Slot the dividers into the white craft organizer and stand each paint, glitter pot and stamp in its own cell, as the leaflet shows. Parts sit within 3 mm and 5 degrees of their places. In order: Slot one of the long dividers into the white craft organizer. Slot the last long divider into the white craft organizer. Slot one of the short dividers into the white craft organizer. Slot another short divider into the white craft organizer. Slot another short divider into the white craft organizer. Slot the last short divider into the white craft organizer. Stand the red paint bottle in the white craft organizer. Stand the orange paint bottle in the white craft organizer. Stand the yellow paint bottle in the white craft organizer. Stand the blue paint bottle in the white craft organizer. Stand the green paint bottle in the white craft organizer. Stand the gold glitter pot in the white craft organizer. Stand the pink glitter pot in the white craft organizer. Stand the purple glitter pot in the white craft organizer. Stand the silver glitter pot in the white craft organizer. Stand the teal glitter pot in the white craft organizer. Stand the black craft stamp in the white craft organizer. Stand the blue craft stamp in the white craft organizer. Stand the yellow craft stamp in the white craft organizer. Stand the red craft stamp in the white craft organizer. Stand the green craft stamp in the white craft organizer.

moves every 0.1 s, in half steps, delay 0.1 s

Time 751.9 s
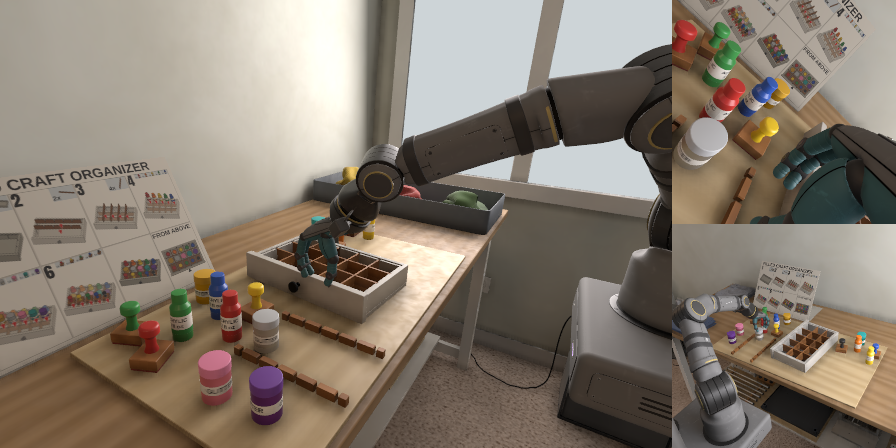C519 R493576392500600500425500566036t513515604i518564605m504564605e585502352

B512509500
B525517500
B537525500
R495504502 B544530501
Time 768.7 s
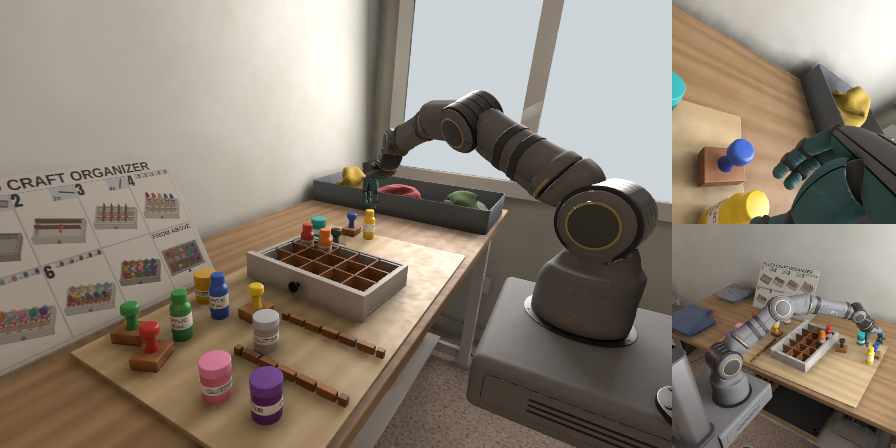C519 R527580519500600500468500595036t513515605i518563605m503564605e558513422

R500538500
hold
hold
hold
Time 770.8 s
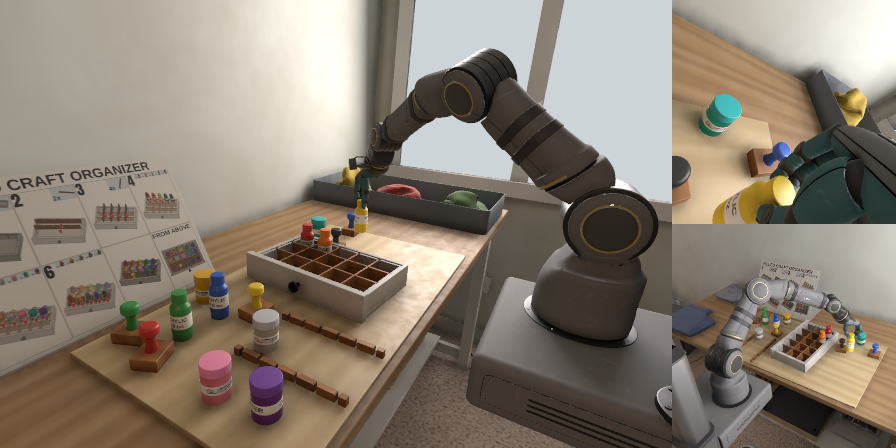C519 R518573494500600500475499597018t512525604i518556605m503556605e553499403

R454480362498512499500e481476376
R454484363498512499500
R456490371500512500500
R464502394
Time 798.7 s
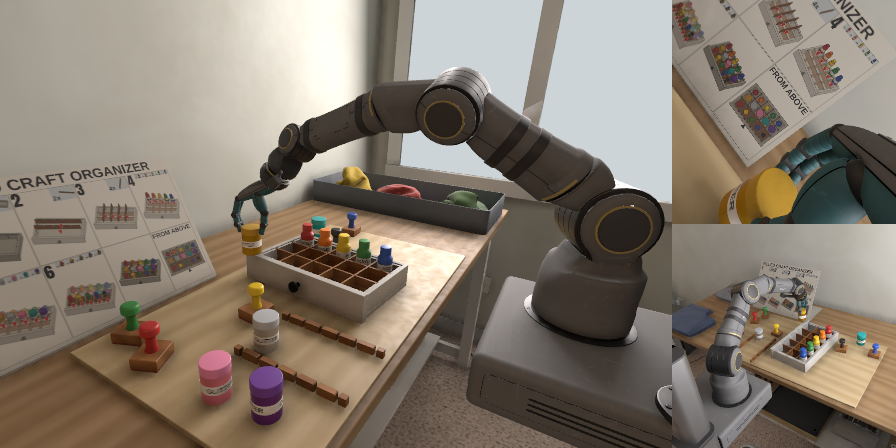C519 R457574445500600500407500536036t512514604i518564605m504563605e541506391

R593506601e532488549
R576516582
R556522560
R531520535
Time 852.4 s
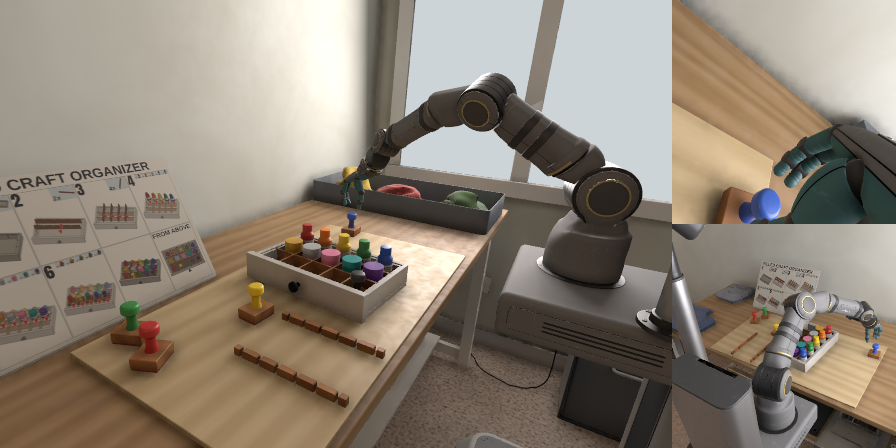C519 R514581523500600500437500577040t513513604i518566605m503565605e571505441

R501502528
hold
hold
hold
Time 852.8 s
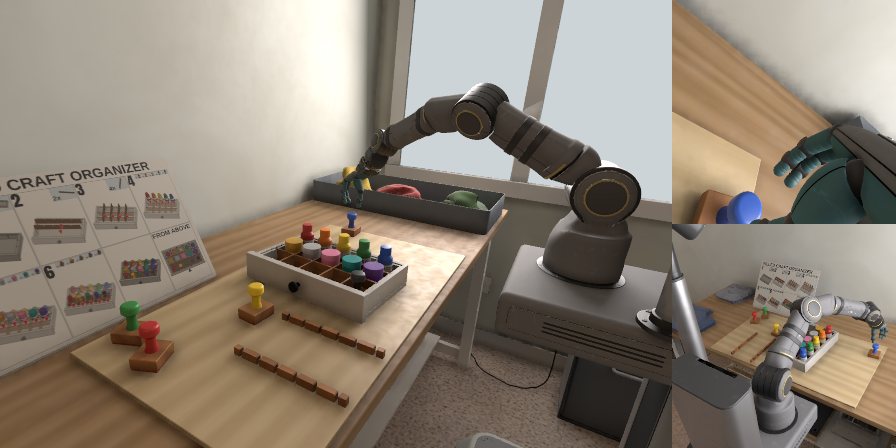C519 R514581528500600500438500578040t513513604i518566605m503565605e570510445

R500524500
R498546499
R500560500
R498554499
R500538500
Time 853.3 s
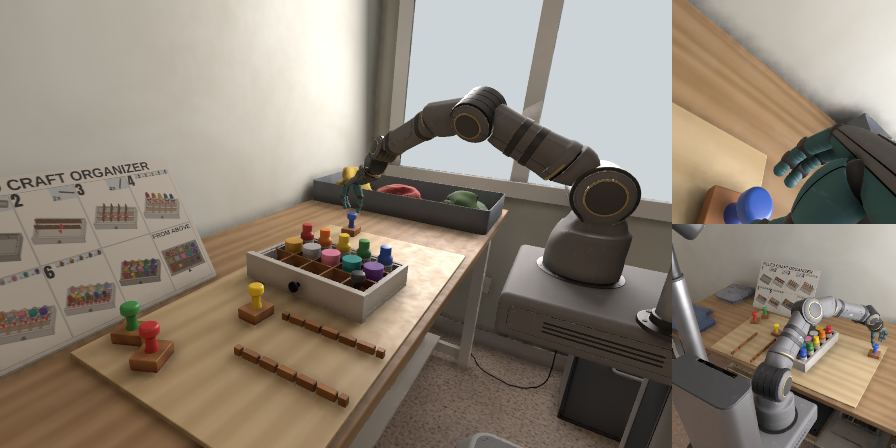C519 R514587528500600500438500578040t513513604i518566605m503565605e570512447

hold
hold
hold
hold
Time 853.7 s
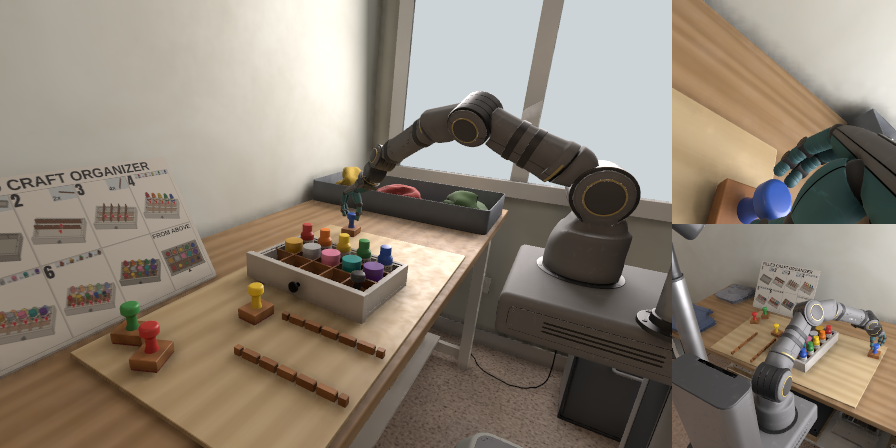C519 R514591528500600500438500578040t513513604i518566605m503565605e569514448

hold
hold
hold
R501500498
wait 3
Rt500503500i500497500m500498501
Rt500509500i500491500m500492501
Rt500506500i500493500m500494500
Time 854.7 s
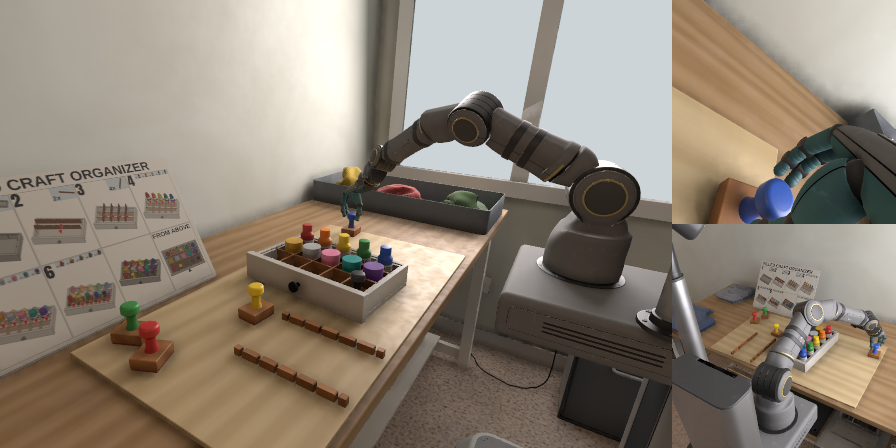C519 R514592528500600500438500578039t513513604i518565605m503565605e569513447

Rt500506499i499496499m500498499
Rt501511498i499494499m500498499
Rt502517495i499490497m500496498
R500494500
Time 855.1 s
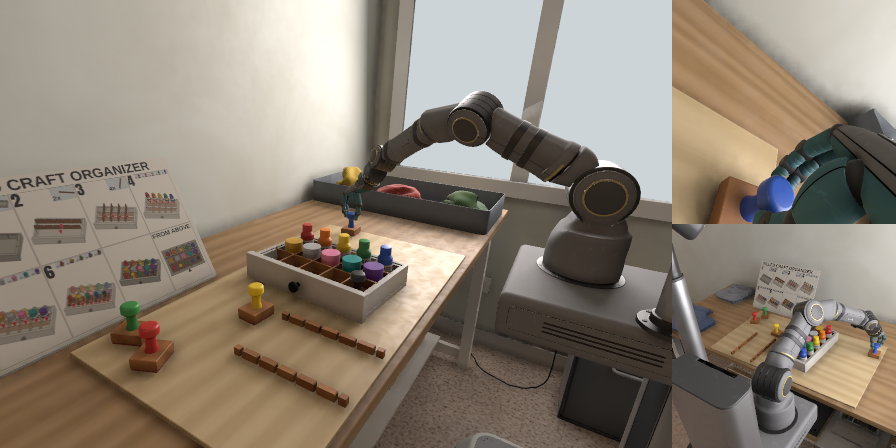C519 R514592528500600500438500578026t513521604i518559605m504560605e569513447

R499470493t501516496i500487497m500495499
R499440481
R495422447500502500500m500495499
R490420413500504500500t501516495i499487496e504438413
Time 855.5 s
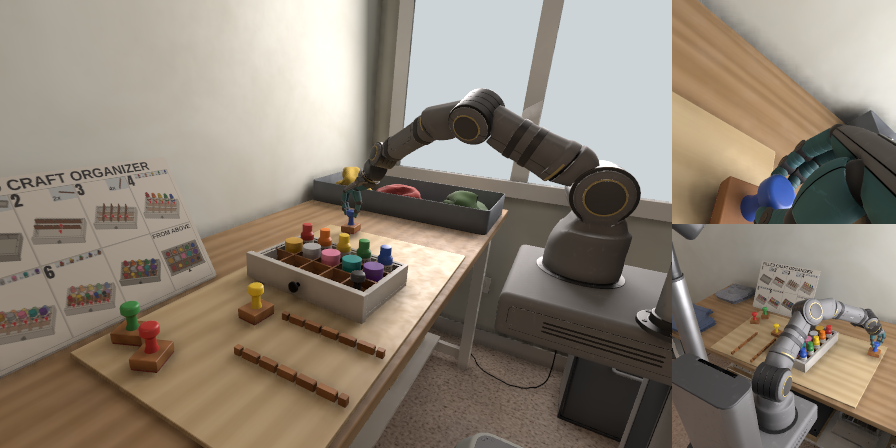C519 R514588527500600500438500578023t513523604i518558605m503558605e570511446

R487428386500506500500t502517495e505438394
R484436371500506500500e508444384
R483446363500506500500
R482452361498506499500
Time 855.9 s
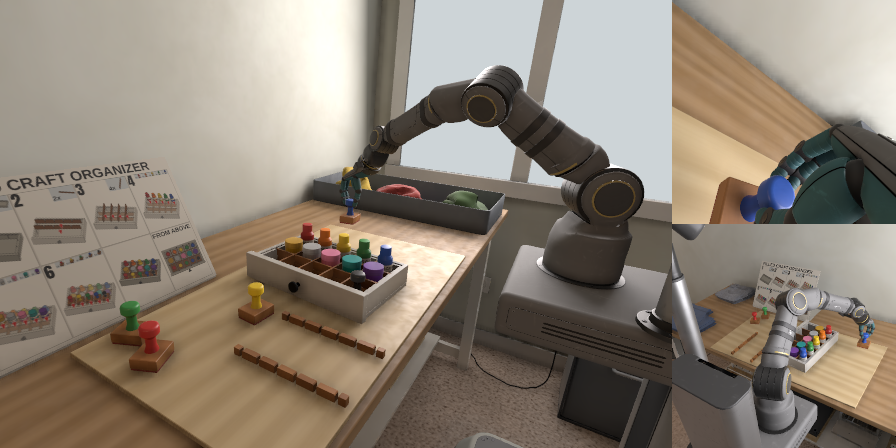C519 R511576511500600501440499580023t512522604i518557605m503557605e571501431

R483456359498508499500
R483458359498508499500
R484460357500508500500
R482462356500506500500
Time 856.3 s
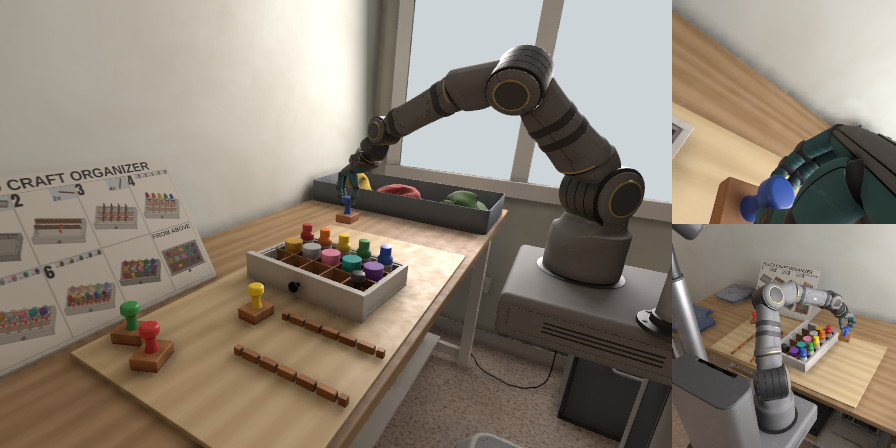C519 R509569489500600500443500582023t512522604i518557605m503557605e574496413

R482466356500506500500e532508390
R482470356499506497500
R481478355499508497500
R482486354
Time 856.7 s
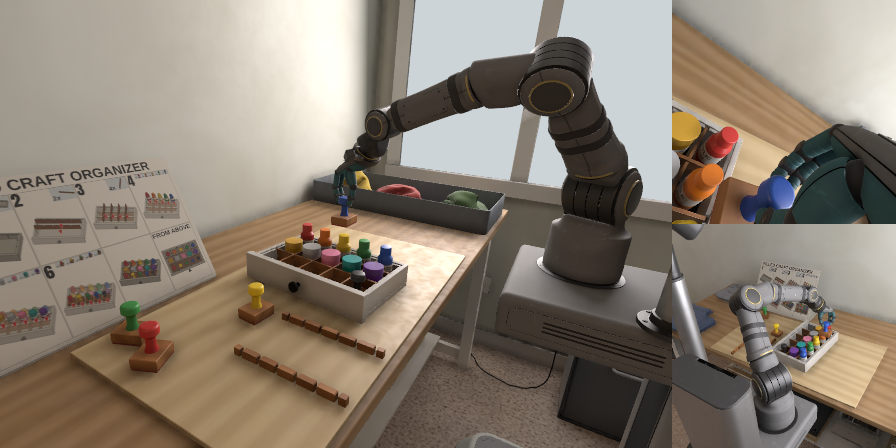C519 R506563466499600500445499584023t512522604i518557605m503557605e579496396

R483500354500506500500
R483516359500506500500
R485544373500508500500
R486568395
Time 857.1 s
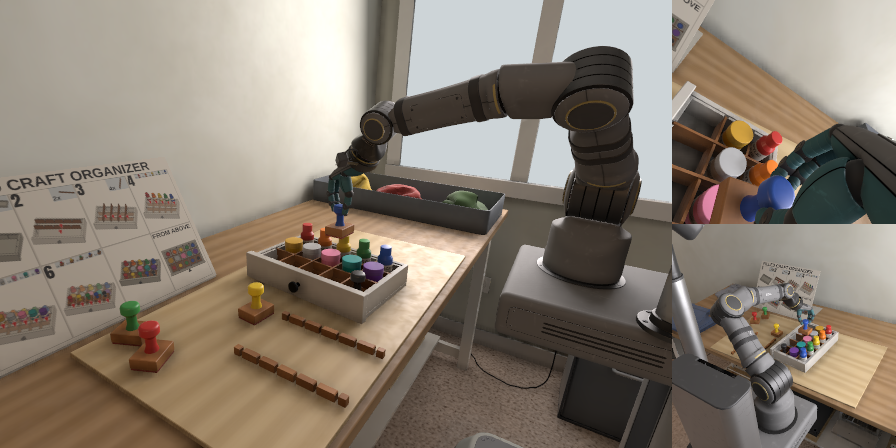C519 R503563443500600500449500586023t512522604i518557605m503557605e584500382

R491578429498506499500
R496572461
R500548484
R500526496
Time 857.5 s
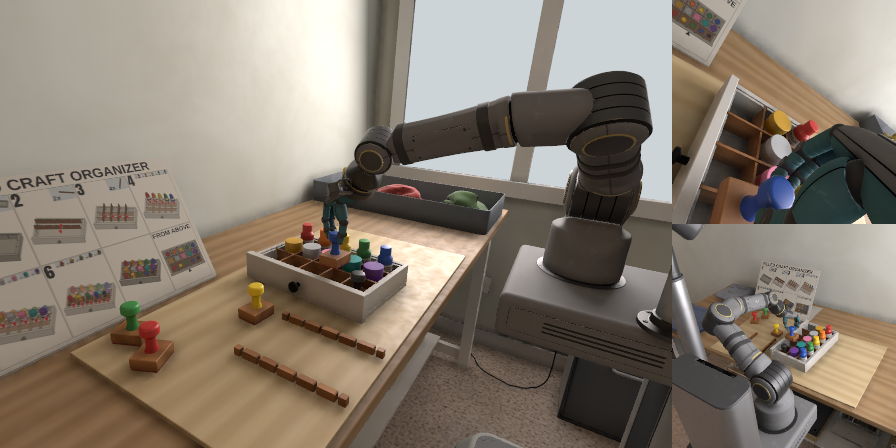C519 R501574429500600500451500587023t512522604i518557605m503557605e585508375

hold
hold
hold
hold
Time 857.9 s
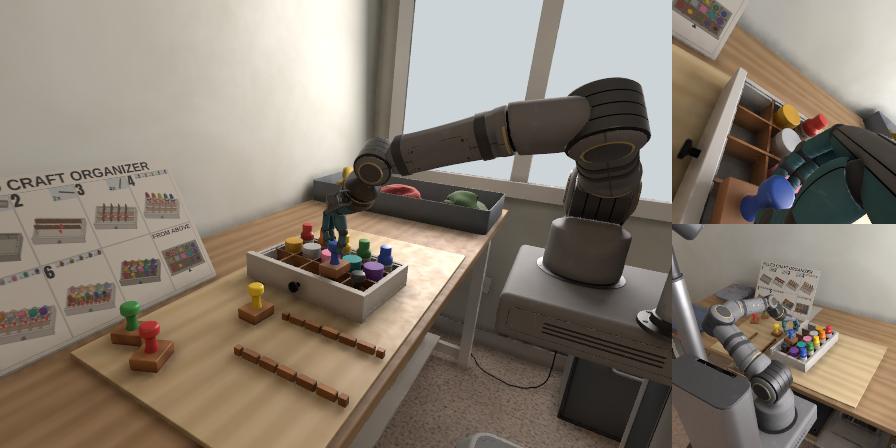C519 R501577428500600500452500588023t512522604i518557605m503557605e584509374

R503508499504502502500
R504520497506504506500
R504540497
R503554499e493534483
R504556502
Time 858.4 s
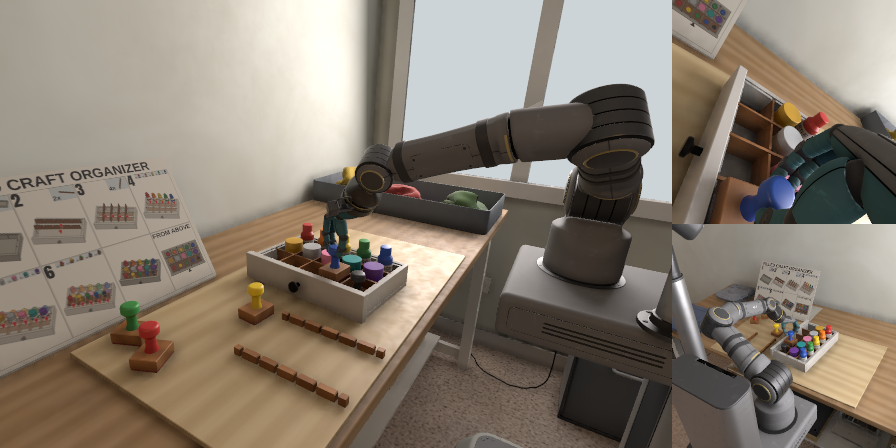C519 R501580427498600502453497588023t512522604i518557605m503557605e585511372

R501550503
R501536503
R499522502
hold
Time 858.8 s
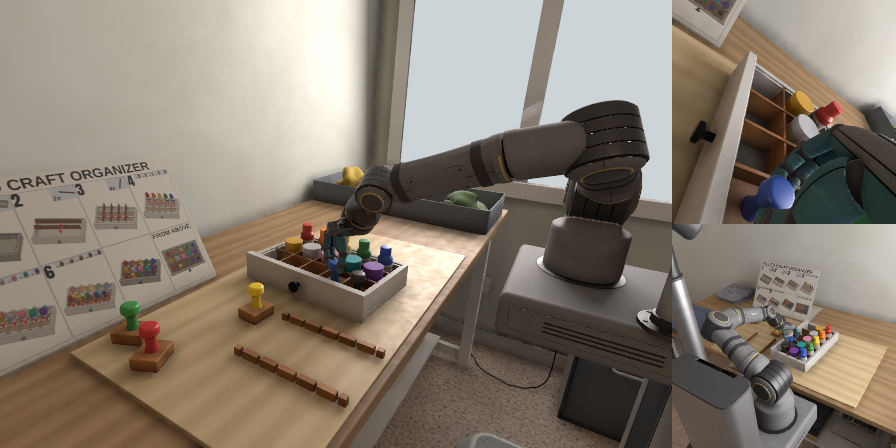C519 R501588428498600503453497588023t512522604i518557605m503557605e583516371

R502504501
hold
hold
hold
Rt502513496i500491497m500497499
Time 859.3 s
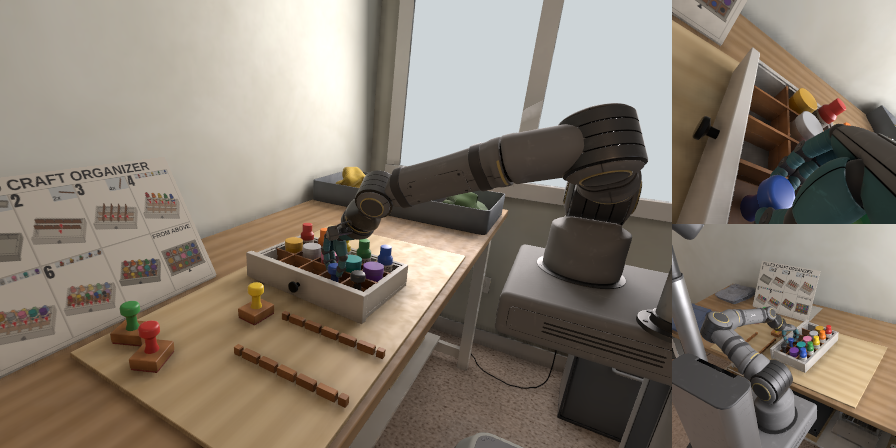C519 R501589427498600503453497588023t512522604i518558605m503557604e583516371

R499500502500498500500t501504499i500497499m500499500
Rt500499500i500501500m500501500
Rt500499500m500501500
R501500503500498500500t500498500i500502500m500502500
R501494503t500498500i500502500m500503500
R502468508500500500500t500494500i500506500m500506500
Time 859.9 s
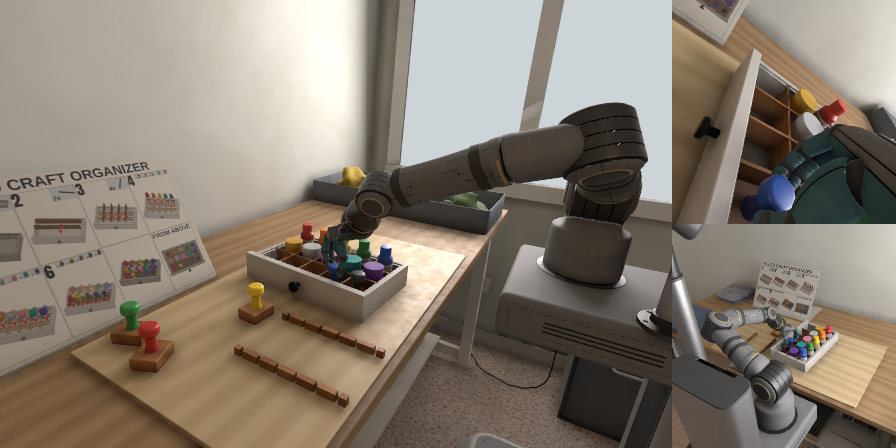C519 R501589428498600503452497588027t512520604i518560605m503559605e583516371

R505440521500502500500t500493500
R513428555
R520432593498502499500
R528450624
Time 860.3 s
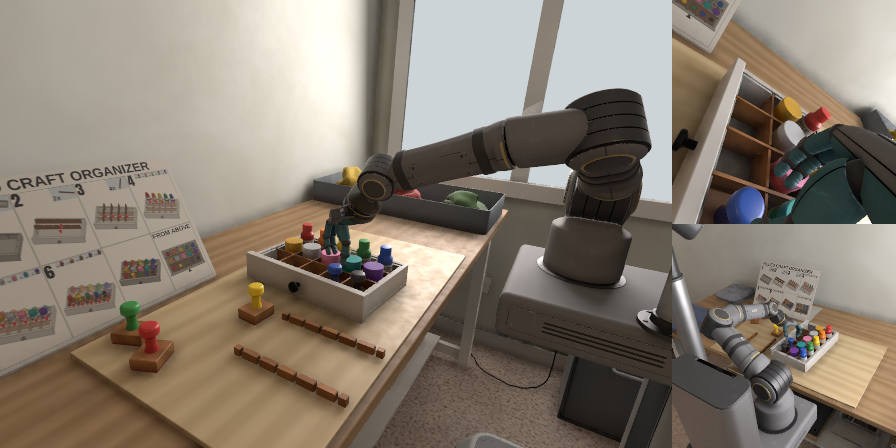C519 R502581432498600503453496588039t512514604i518565605m503565605e584512372

R531464640498500499500
R535478646498500499500
R535484649
R535490649498500499500e472464594
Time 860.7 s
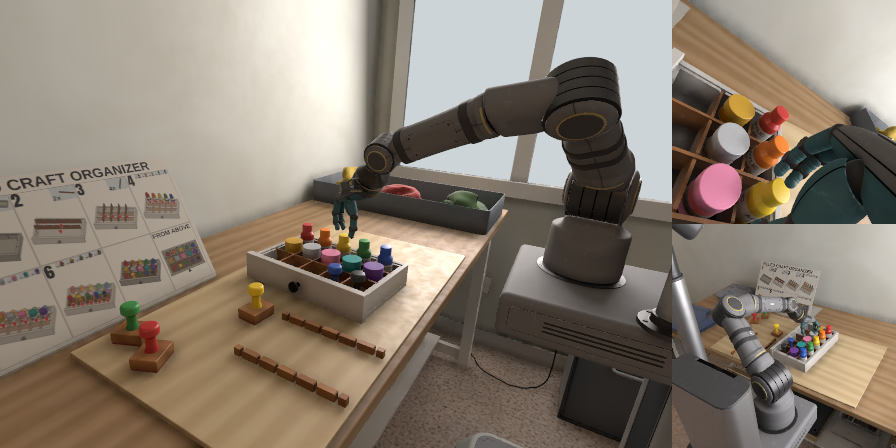C519 R507576453498600501453498588040t512513604i518566605m503565605e580503383

R535492649498498499500e473470599
R535492646e476476603
R533492641
R528492620500500500500
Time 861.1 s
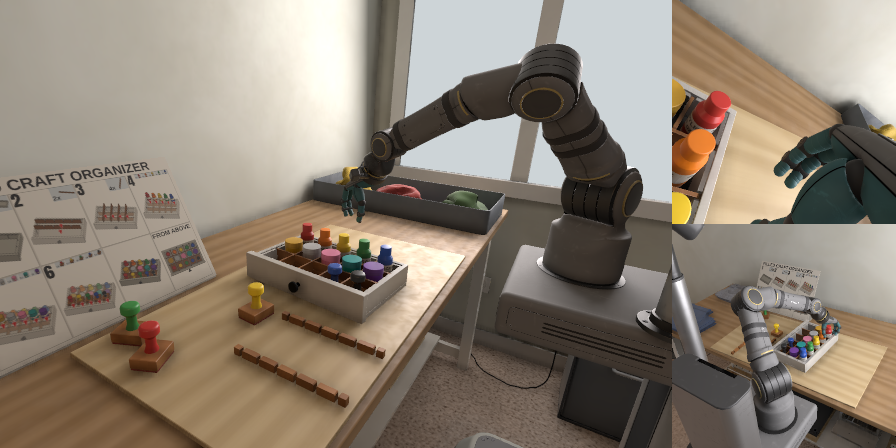C519 R513574477499600500452499588040t512513604i518566605m503565605e576497399

R522494594500500500500
R514496558
hold
hold
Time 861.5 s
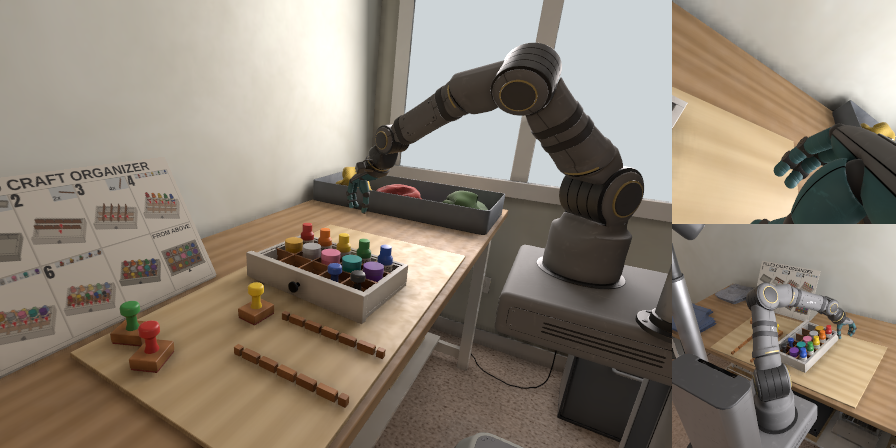C519 R516574491500600500452500588040t512513604i518566605m503565605e574496411

hold
hold
hold
B500505500
B500514500
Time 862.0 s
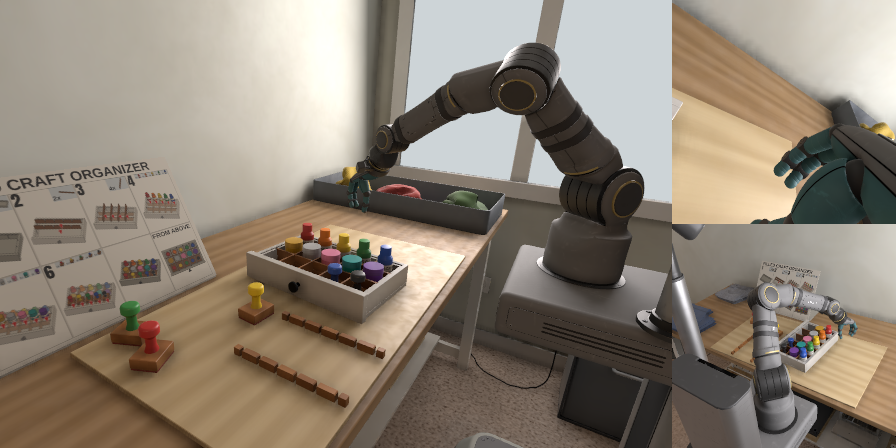C519 R516574491499600500452499588040t512513604i518566605m503565605e574496412

B500524500
B500534500
B501543500
B501550500
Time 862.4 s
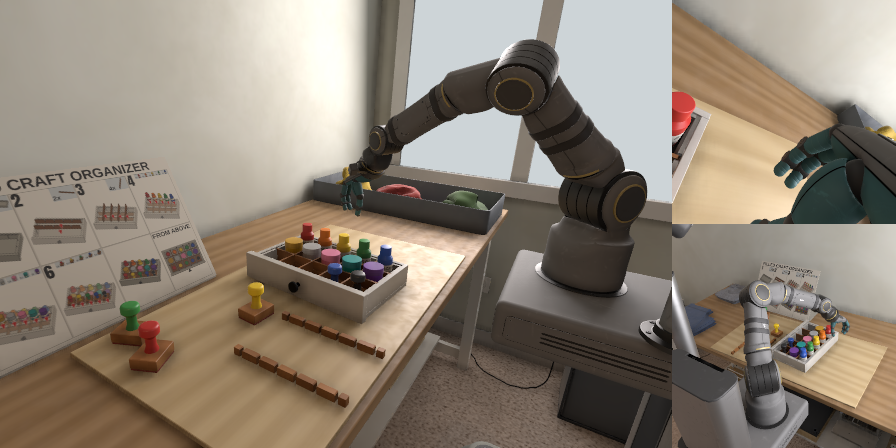C519 R510574482499600500452500588040t512513604i518566605m503565605e569496404

B501557499
B500563499
B500566500
B501568500
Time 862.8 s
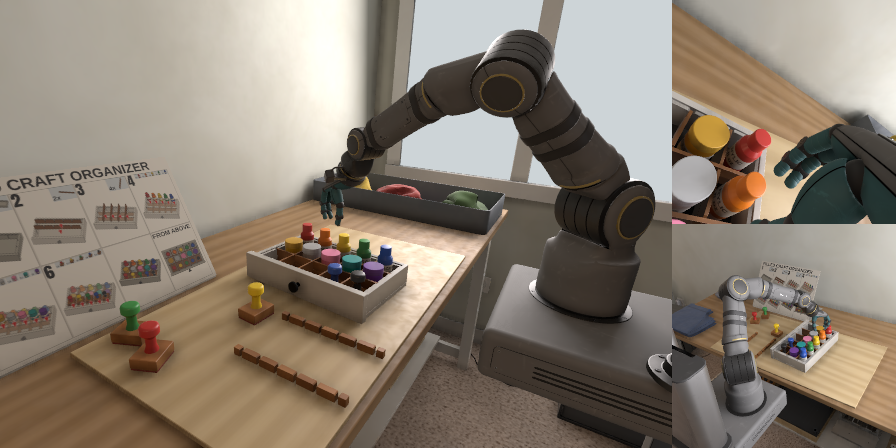C519 R497574460499600500452499588040t512513604i518566605m503565605e557496384

B501570499
B501569499
B500567500
B500563500
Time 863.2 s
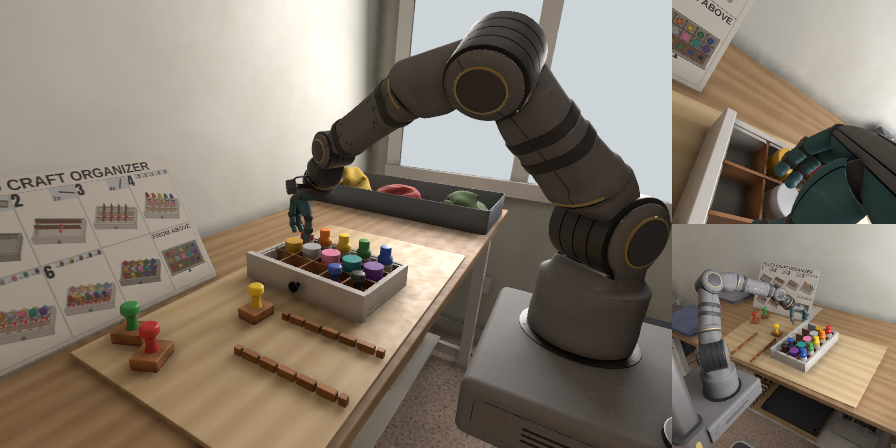C519 R481574435500600501452499588040t512513604i518566605m503565605e541496359

B500557500
B501551500
B501543499
B500534499
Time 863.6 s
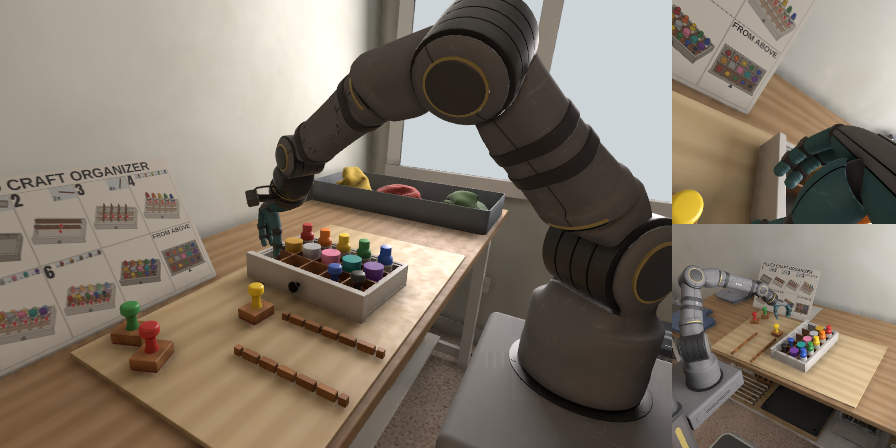C519 R469574415500600501452499588040t512513604i518566605m503565605e528496338

B500525500
B500515500
hold
hold
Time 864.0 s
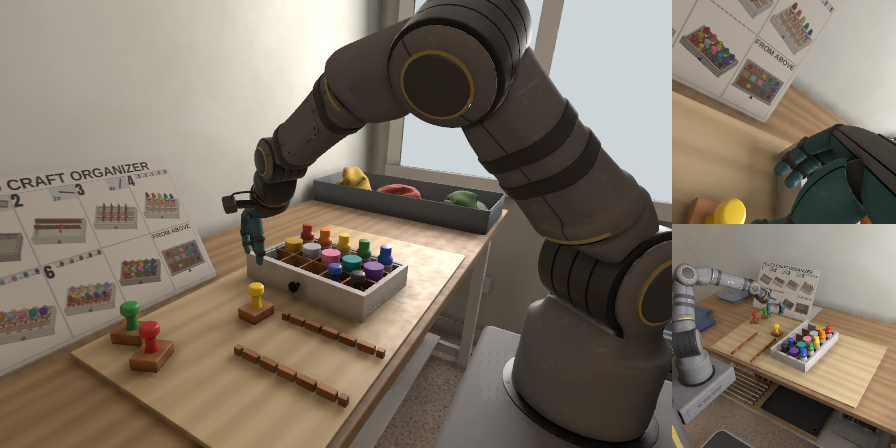C519 R464574407500600501453499588040t512513604i518566605m503565605e522496328

hold
hold
hold
hold
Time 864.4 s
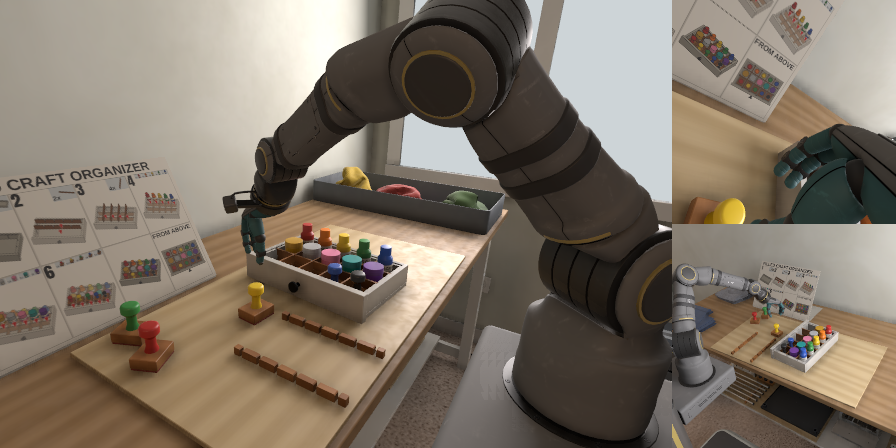C519 R465574408500600500453499588040t512513604i518566605m503565605e522496328

R499524502
R499548502
R499574502
R497584501
R499578502
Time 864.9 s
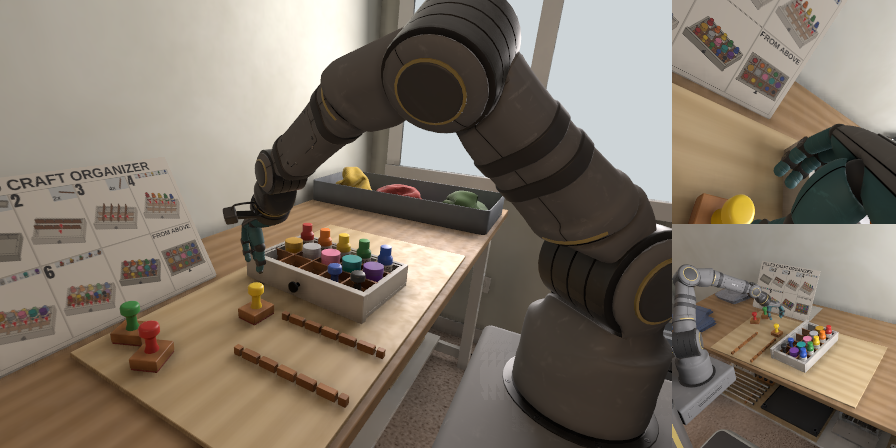C519 R464579408500600500453499588040t512513604i518566605m503565605e521497329

R499562502
R502538501
hold
R502506501
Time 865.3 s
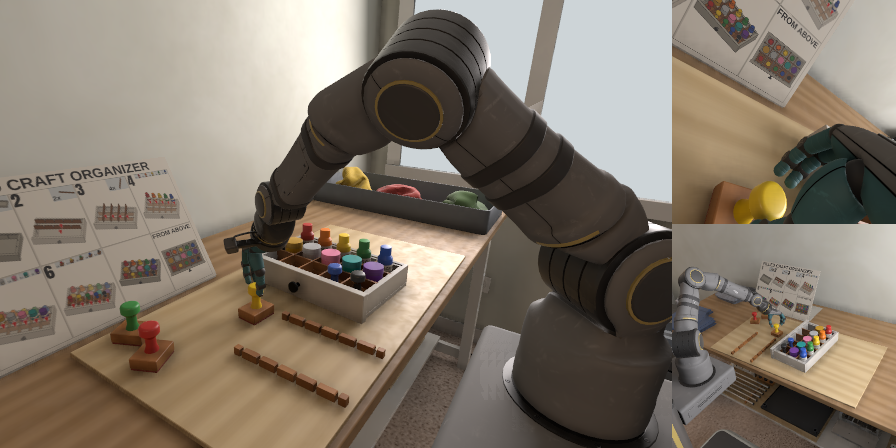C519 R464590408500600500453499588040t512513604i518566605m503565605e517501332

hold
hold
Rt500503500i500497500m501498500
Rt500509500i500492500m501492500
Rt500504500i500495500m500497500
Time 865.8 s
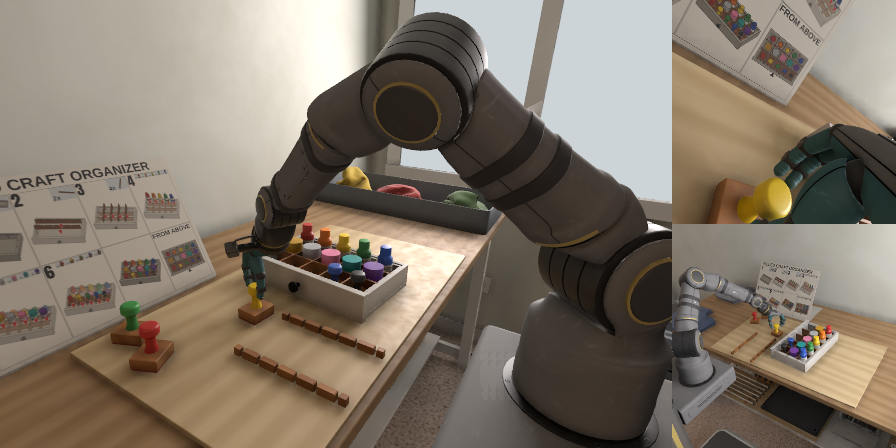C519 R464591408500600500453499588039t512513604i518565605m503565605e517501333

Rt501506500i500497500m500499500
Rt501512498i499493499m500497500
Rt502519495i499489497m500494498
hold
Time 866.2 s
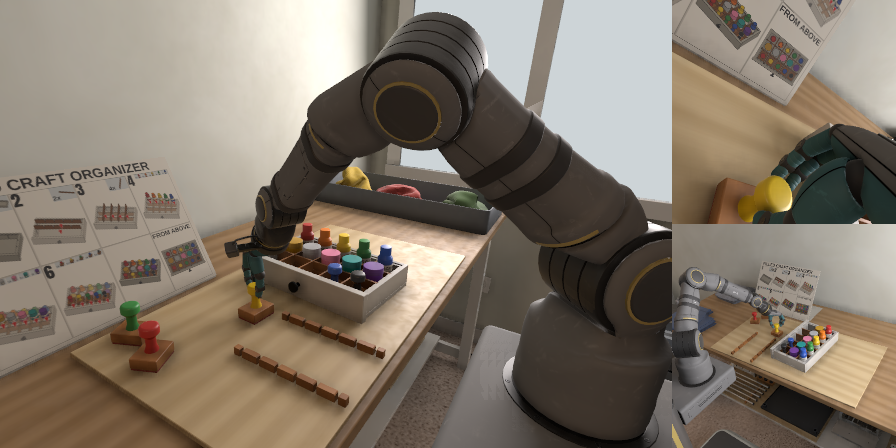C519 R464591408500600500453499588026t513521604i518559605m504560605e517501333

Rt501516496i500487497m500495499
R499496502
R500472504
R503444511t502516495
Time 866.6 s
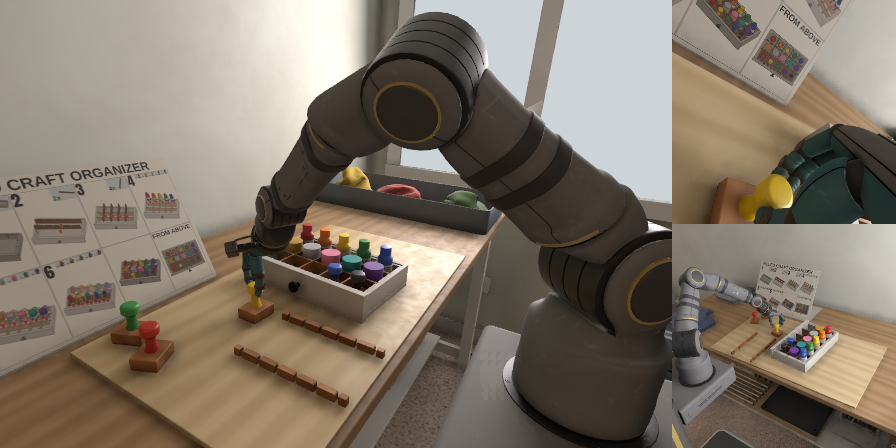C519 R464591408500600500453499588022t513523604i518558605m503557604e517501333

R513422534
R526418562
R535426590
R542438607
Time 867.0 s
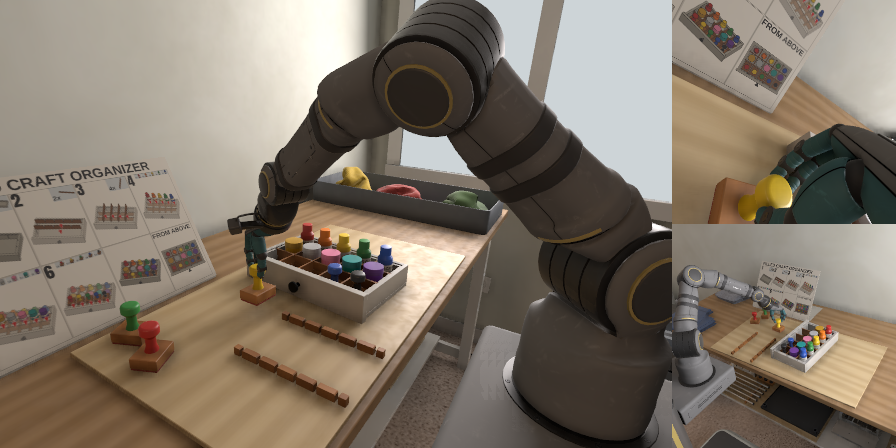C519 R466581412499600500452499588022t512523604i519558605m503557605e520498333

R546452616
R547464619500502500500e509506575
R548482617e505516578
R545500611e504524577
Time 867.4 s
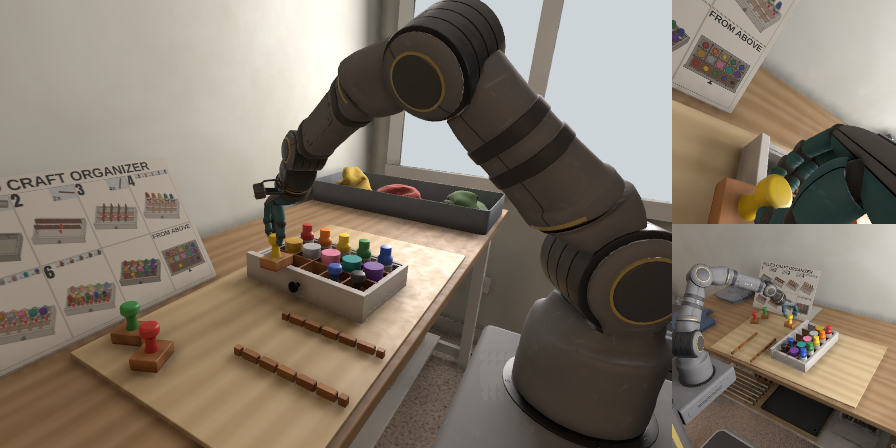C519 R472573429500600500453500588022t512523604i519558605m503557605e523496345

R536520585
R524532556
R513528527
hold
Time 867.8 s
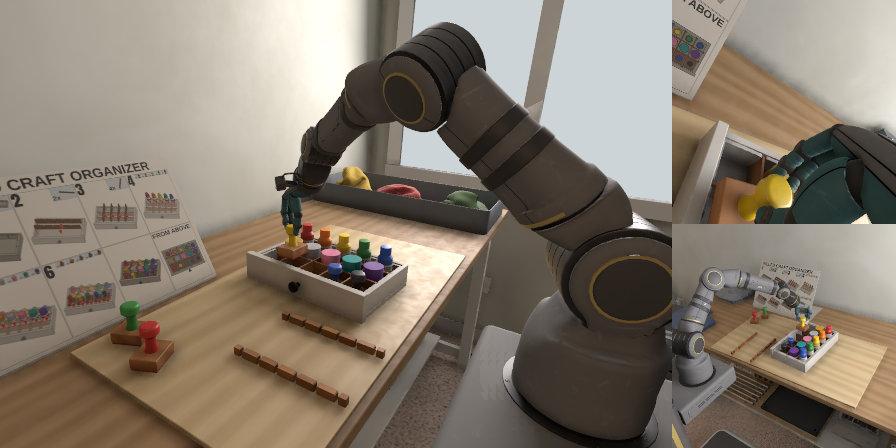C519 R478574444500600500453500588022t512523604i519558605m503557605e523500355

hold
hold
hold
hold
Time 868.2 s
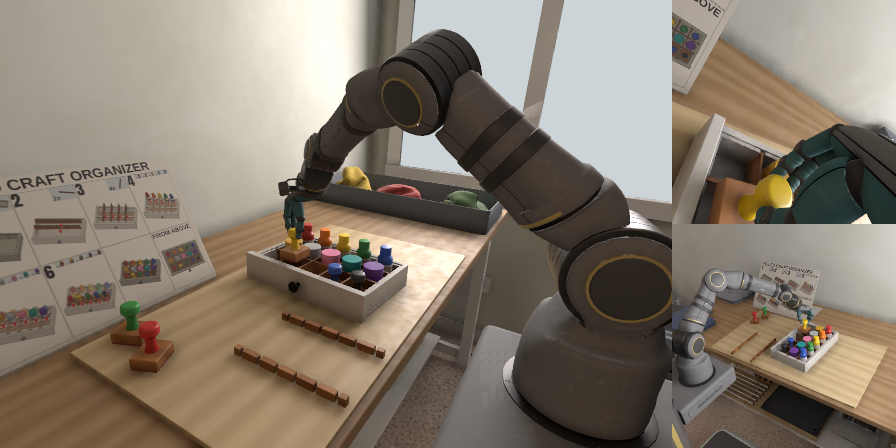C519 R479576445500600500453500588022t512523604i519558605m503557605e523500357

R500506496503506504500
R500516491504510505500
R500534491504510505500
R501552494
R501558498
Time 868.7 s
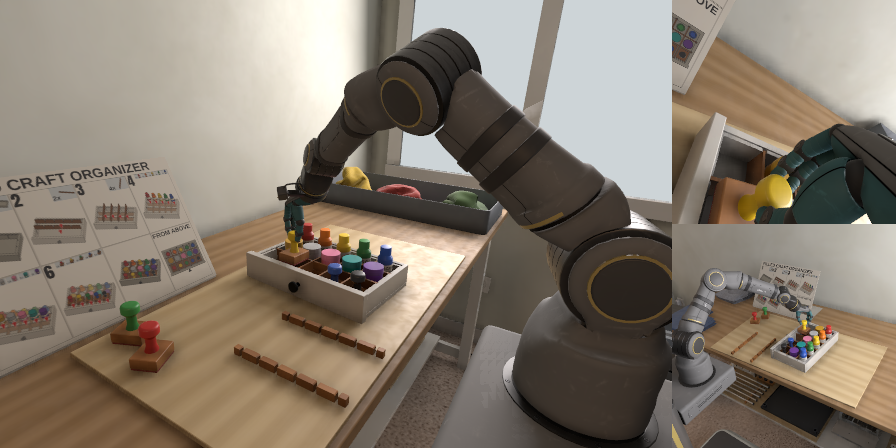C519 R479579444498600502457497590022t512523604i519558605m503557605e523500356

R502556501
R502542501
R500526500
hold
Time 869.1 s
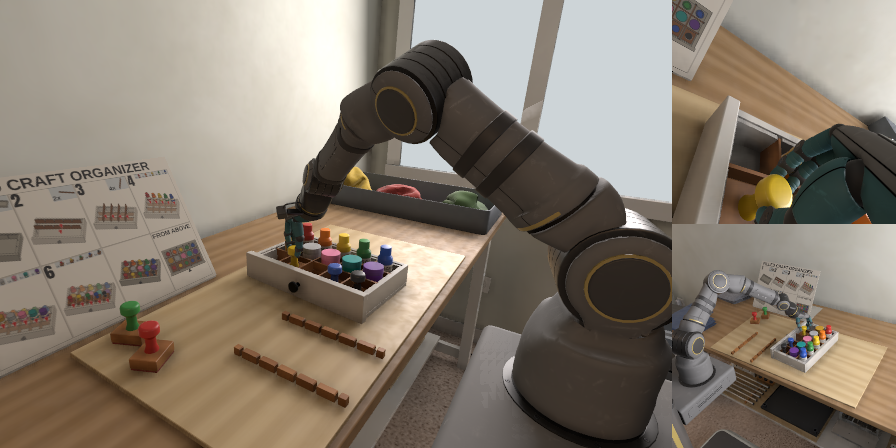C519 R479587444497600502458497591022t512523604i519558605m503557605e522503358

hold
hold
hold
Rt503516495i498487496
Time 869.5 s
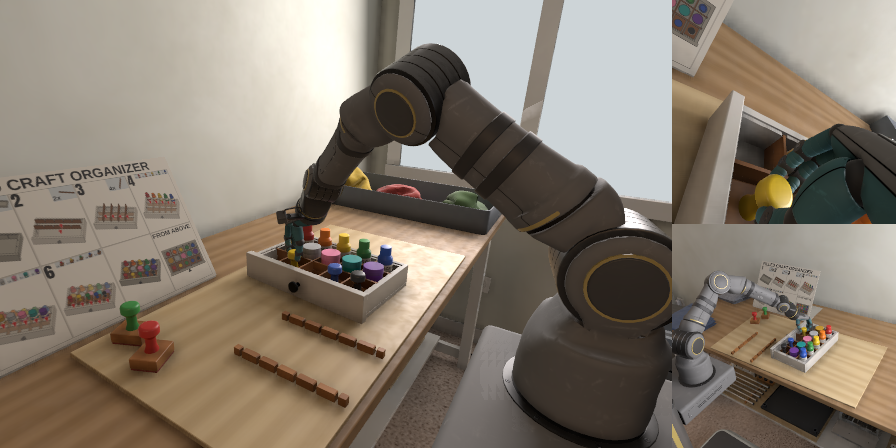C519 R479589444497600503458497591022t512523604i519558605m503557605e522504359

Rt502508498i499493498m500498499
Rt499500500i501500500m500500501
R500500500500498500500t500499500i501501500m500501500
Rt500499500i500502500m500502500
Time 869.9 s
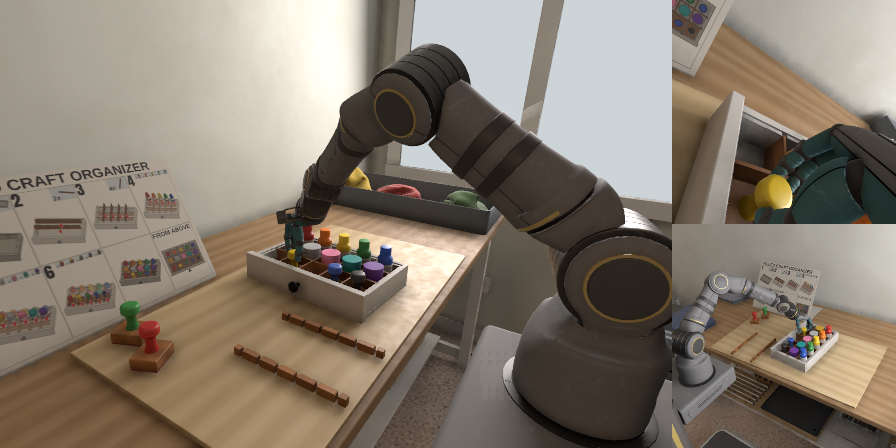C519 R479589444497600503458497591024t513522604i519559606m503557605e522504359

Rt500498500i500502500m500503500
R502500501500498500500t500498500i500503500m500503500
R497486496t500492500i500506500m500507500
R492462489500500500500i499504500m500505500
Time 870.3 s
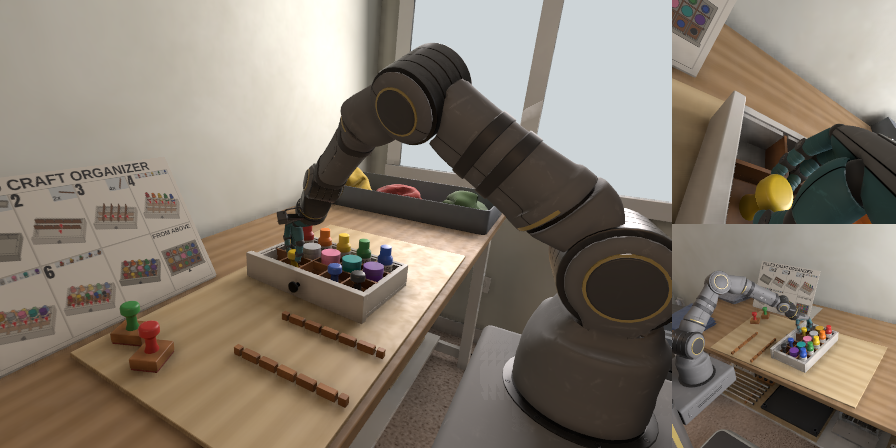C519 R479589444497600503457497590029t512520604i519562606m503561605e522503359

R475448466500498500500
R456452435500492500500
R437466407498486499500
R427482392498484499500
